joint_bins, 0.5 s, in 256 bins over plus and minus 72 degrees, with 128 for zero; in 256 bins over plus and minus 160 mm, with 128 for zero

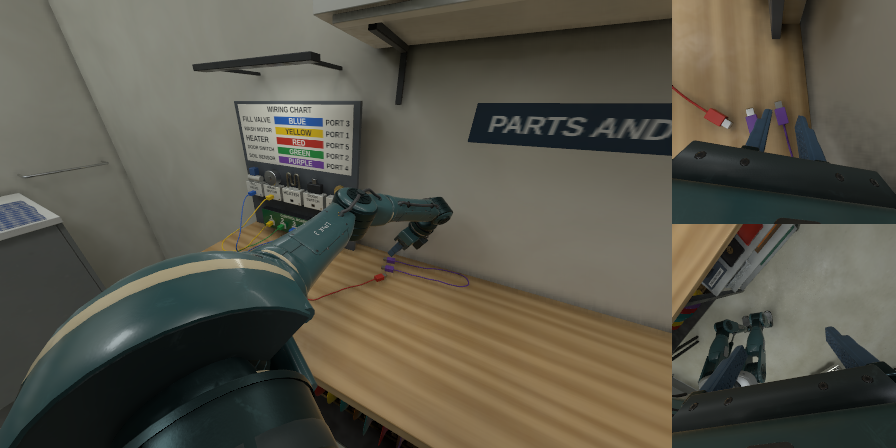R joints 26 117 0 123 -54 99 -151, 271 -375 303, 0 0 -100, 0 -100 0, 110. L joints 89 35 -110 40 77 -86 111, 585 493 57, -11 49 -87, 98 21 0, 34. Torso joints 404. Base. Head 57 29. Camera 79 76 499, 47 74 -48, 84 -54 0

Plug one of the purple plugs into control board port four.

128 128 128 128 128 128 128 255 124 127 128 126 127 131 129 95 128 128 128 128 128 128
